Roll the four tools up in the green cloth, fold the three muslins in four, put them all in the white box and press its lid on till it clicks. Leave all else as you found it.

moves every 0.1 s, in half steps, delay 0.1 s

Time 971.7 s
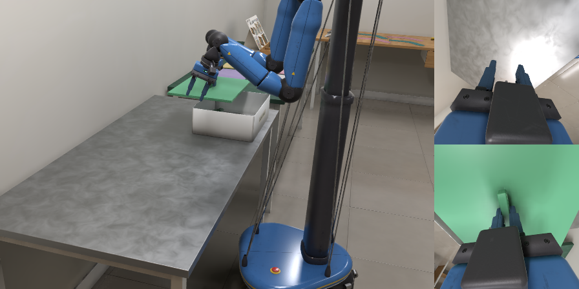C523 R503658807500600501404500529016e575620779 L485636685463593500593537500045e575620669

R558510481
R555510483
R549510484
R542510486
R537510488
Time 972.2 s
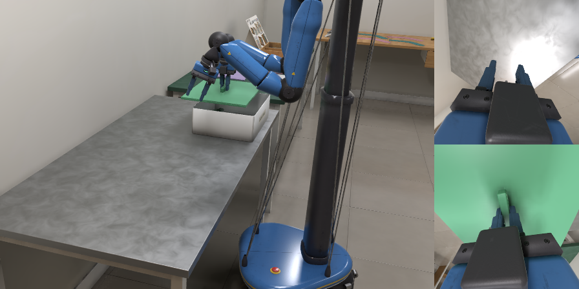C523 R519661802500600501404500529016e591620772 L485636685463593500593537500045e575620669

R531510490
R526512493
R522512495
R518510495
R511508496
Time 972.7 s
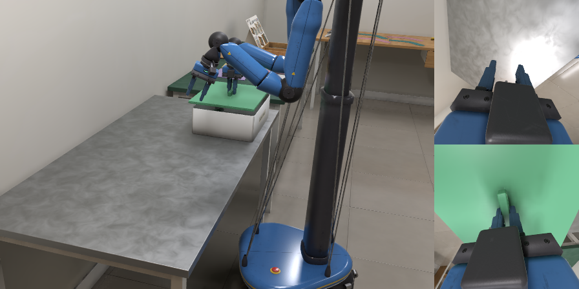C523 R527664800500600501404500529016e599619768 L485636685463593500593537500045e575620669

R505502497
hold
R500498500
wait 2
R500500500
R502504499
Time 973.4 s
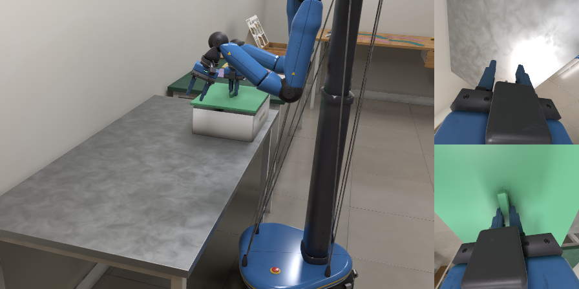C523 R529666799501600501404500529016e601619768 L485636685463593500593537500045e575620669

R503506501
R501506502
R500506500
R500506500
R502506499
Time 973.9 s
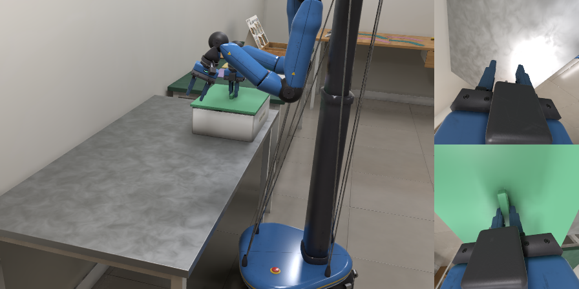C523 R529668799501600501404500529016e601619767 L485636685463593500593537500045e575620669

R502506499
R500506500
R500506500
R500506500
R500506500
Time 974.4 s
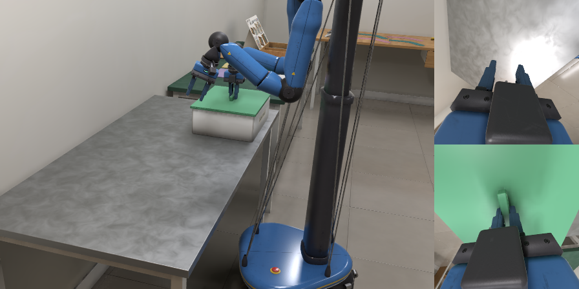C523 R529670800500600501404500529016e601618767 L485636685463593500593537500045e575620669

R500506500
R500504500
R502504499
R502506499
R500498500
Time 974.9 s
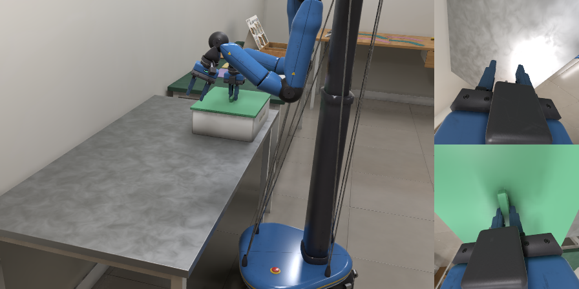C523 R529672800500600501404500529016e602618767 L485636685463593500593537500045e575620669

hold
hold
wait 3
R502500499
R502504499
R500510500
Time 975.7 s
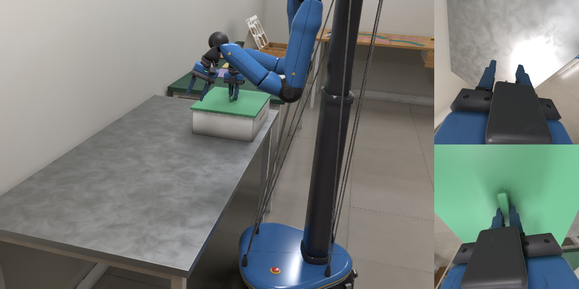C523 R529672800500600501404500529016e602618767 L485636685463593500593537500045e575620669

R500516500
R500518500
R500520500
hold
R500520500
hold
R500522500
hold
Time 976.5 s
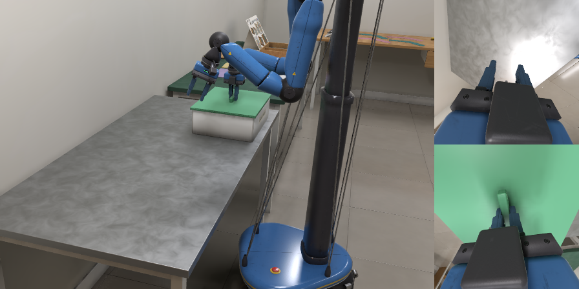C523 R529672800500600501404500529016e601618767 L485636684463593501593537500045e575620669

R500522500498500501500
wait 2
R500518500
R500514500
R500510500
R500508500
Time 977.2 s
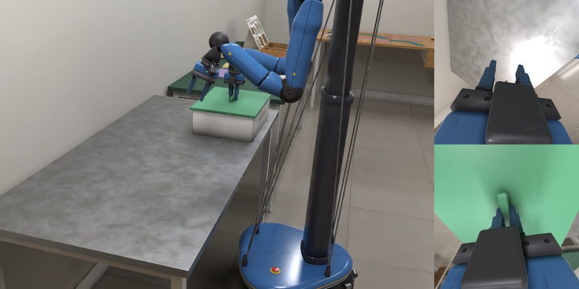C523 R529672800500600501404500529016e601619767 L485636685463593501593537500045e575620669

R499504498
R499500498
hold
hold
hold
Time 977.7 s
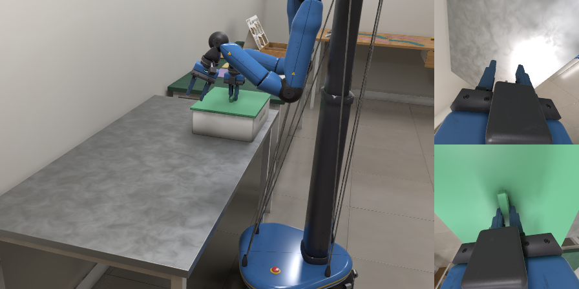C523 R529672800500600500404500529016e602618767 L485636685463593500593537500045e575620669

hold
hold
hold
R500498500
R500496500
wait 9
R500500500500500500510
hold
hold
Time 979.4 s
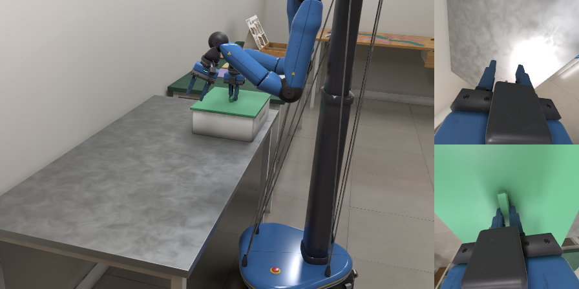C523 R529672800500600500404500529016e602618767 L485636685463593500593537500045e575620669

hold
hold
hold
R502500499500500500519
hold
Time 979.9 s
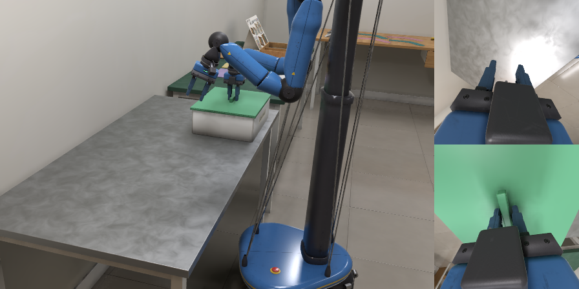C523 R529672800500600500404500529026e602618767 L485636685463593500593537500045e575620669

R502498499
hold
R500498500
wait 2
R500488500500500500503
R500478500500500500506
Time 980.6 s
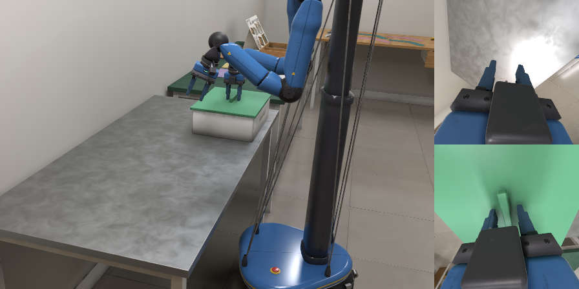C523 R529672800500600500404500529045e602618767 L485636685463593500593537500045e575620669

R500468500
R500460500498500501512
R496456500499500503500
R488454500500500504508
R475448496504498511500
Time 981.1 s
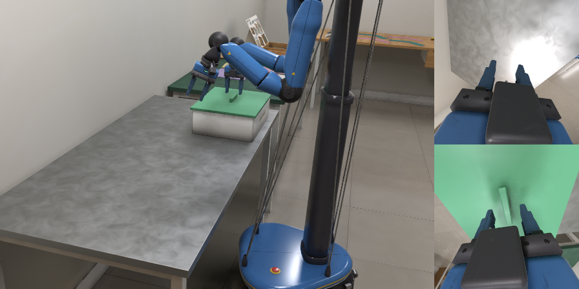C523 R528662800499600500404499529057e601619767 L485636685463593500593537500045e575620669

R465444494505496518507
R460444495505496518500
R459444496505498518508
R452442497505498518500
R446440498504496519507
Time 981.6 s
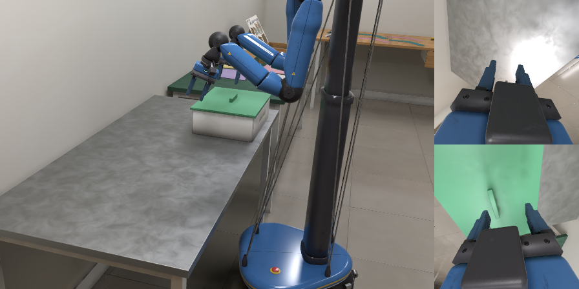C523 R519647798484599504405484526080e598619770 L485636685463593500593537500045e575620669

R444442499503496517500
R449446499503496514507
R461458499504498511500
R472472499502498508500
R487486501
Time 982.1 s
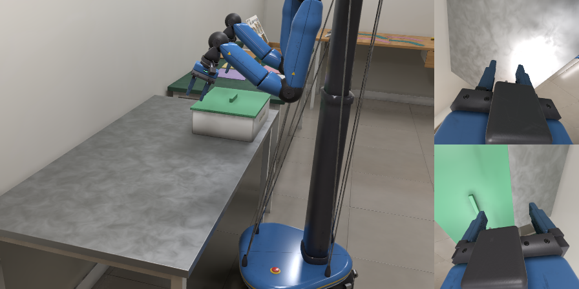C523 R505632798470595507408469523094e587620774 L485636685463593500593537500045e575620669

hold
hold
R500500500
hold
hold
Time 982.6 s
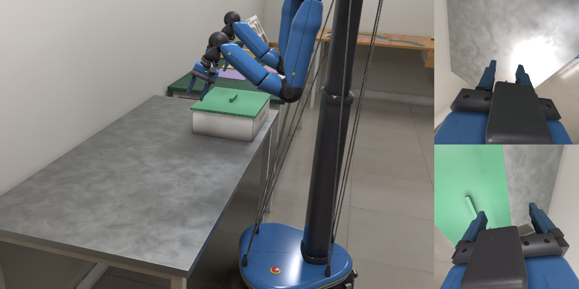C523 R504631798469595507408468522094e585621775 L485636685463593500593537500045e575620669

hold
hold
hold
hold
hold
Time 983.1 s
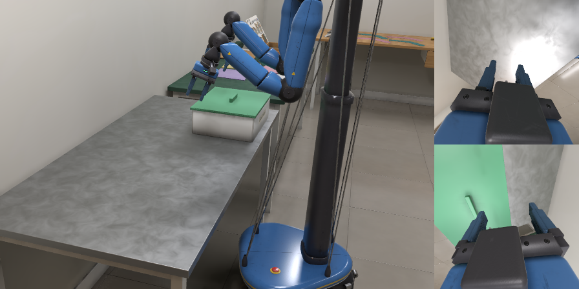C523 R504631798469595507408468522094e585621775 L485636685463593500593537500045e575620669

done
